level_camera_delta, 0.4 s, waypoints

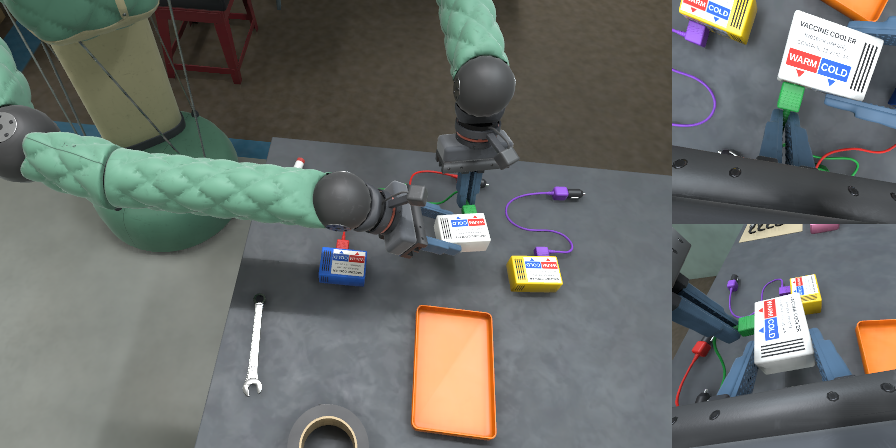R 189 733 446, 86 50 5, 7 -1 -100, 55. L 230 739 518, 4 95 -32, -99 0 -11, 5. Camera 831, 0 85 53, 100 0 0

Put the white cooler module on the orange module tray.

R500499506502496501490 L500500498497501499495
